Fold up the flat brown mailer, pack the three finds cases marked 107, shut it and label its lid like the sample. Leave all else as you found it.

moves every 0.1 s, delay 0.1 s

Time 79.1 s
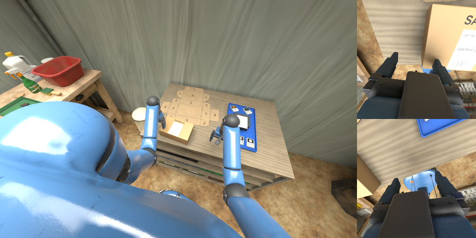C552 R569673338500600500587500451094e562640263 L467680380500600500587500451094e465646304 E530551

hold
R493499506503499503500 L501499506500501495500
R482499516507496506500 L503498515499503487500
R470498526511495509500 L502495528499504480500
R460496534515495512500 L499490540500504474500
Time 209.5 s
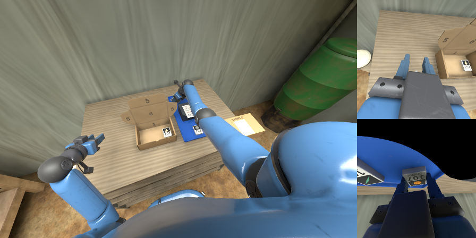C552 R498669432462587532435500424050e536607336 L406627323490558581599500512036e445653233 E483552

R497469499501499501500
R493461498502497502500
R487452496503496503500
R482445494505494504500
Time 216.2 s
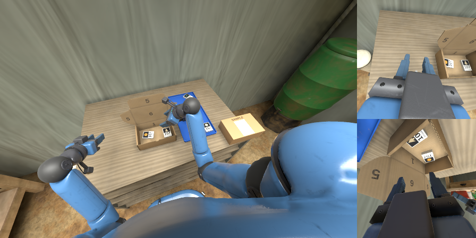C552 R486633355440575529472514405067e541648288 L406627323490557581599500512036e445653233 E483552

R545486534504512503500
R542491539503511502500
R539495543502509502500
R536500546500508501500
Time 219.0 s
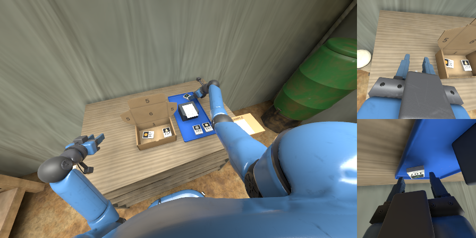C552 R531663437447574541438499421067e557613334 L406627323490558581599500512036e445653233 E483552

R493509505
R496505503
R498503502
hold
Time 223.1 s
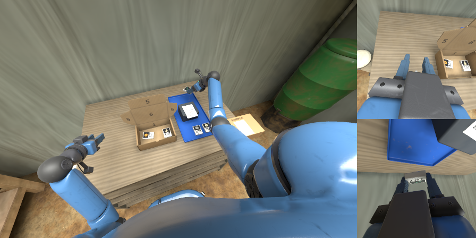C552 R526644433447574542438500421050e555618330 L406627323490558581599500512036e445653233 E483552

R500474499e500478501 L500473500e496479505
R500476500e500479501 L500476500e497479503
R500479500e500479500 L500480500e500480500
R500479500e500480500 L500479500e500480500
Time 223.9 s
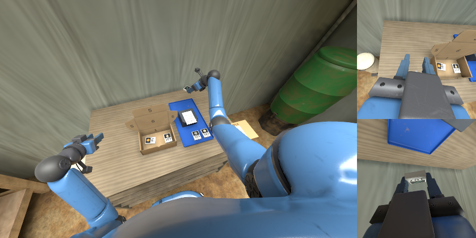C552 R526643433447574541438500421050e555618331 L406625323490558581599500512036e443653235 E483552

R500480500e500480500 L500481500e501480499
R500480500e500480500 L500481500e501480499
R500483500e500480500 L500483499e502480497
R500488500e500484499 L500488499e504483495
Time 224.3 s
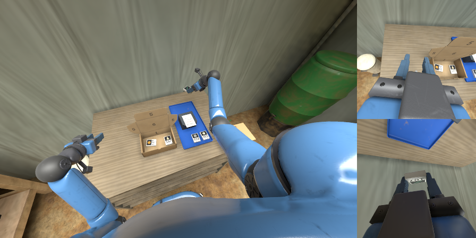C552 R526643433447574541438500421050e555618331 L406626323490558581599500512036e444653234 E483552

L500495500e503491497
hold
hold
R500499500
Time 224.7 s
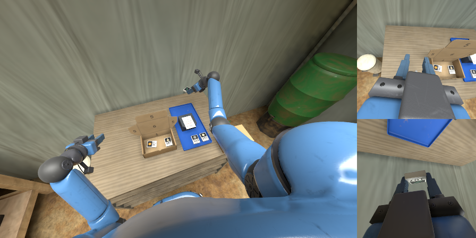C552 R526645433447574542438500421050e555618331 L406628323490558581599500512036e445653233 E483552

hold
R499498497
R493497484498500502500
R486496470496499503500
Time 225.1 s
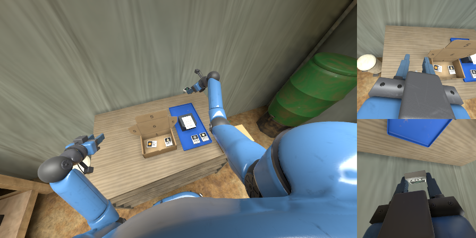C552 R526645432447574541438500421050e555618330 L406628323490558581599500512036e445653233 E483552

R480496455496498504500
R477495445495497504500
R476496440495496503500
R477497439496496501500
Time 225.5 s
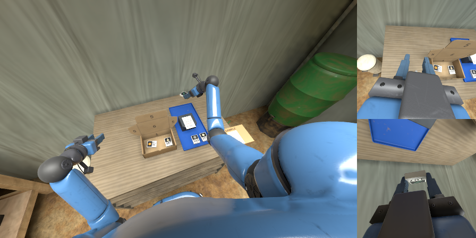C552 R518643414443574536440492420050e552630319 L406628323490558581599500512036e445653233 E483552

R478499438496496500500
R479500439497495500500
R478502440498494499500
R476504440499493499500
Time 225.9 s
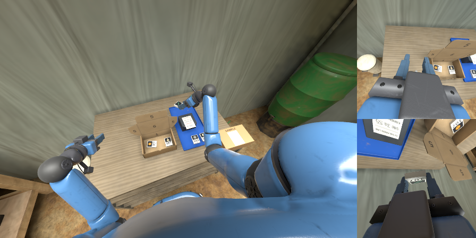C552 R509642387441575529445488417050e549642303 L406628323490558581599500512036e445653233 E483552

R473508442500490498500
R469513447501486497500
R462521457503481498500
R456528468504478498500
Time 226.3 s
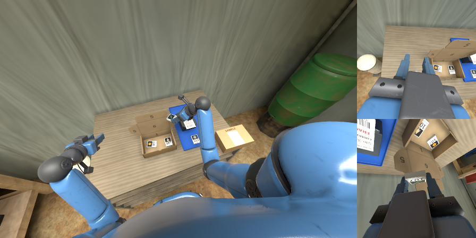C552 R497646362440577521457491410050e546648288 L406627323490558581599500512036e445653233 E483552

R453534479504475499500
R452538487504473500500
R452540492503473502500
R453539493502474503500
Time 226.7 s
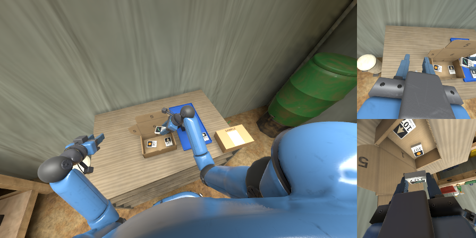C552 R477661352437578502493497400050e542649284 L406627323490558581599500512036e445653233 E483552

R461533493502478503500
R471525494501483503500
R484513496500491503500
R495503499
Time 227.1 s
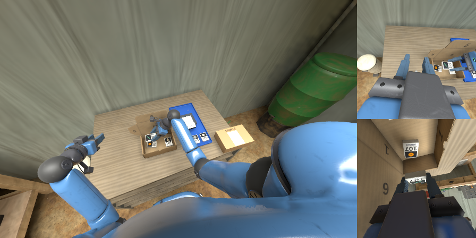C552 R460676348437575482527499404050e535646290 L406628323490558581599500512036e445653233 E483552

L501499499
hold
R501501500
R500510500
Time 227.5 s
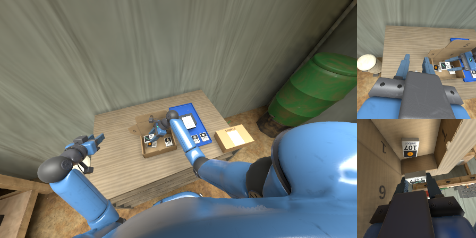C552 R458677348436574481529500404050e535646291 L406627323490558581599500512036e445653233 E483552

R500521501
R501530500
R502535500
R502533500
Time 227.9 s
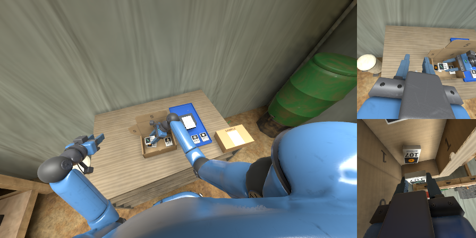C552 R458685348436574480529499404050e535646290 L406627323490558581599500512036e445653233 E483552

R501527500
R500518500
R500510500
R500504500
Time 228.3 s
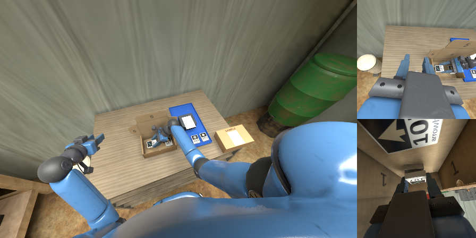C552 R459698348436574480529500404050e535646290 L406627323490558581599500512036e445653233 E483552

hold
hold
R500500500500500500510
hold
hold
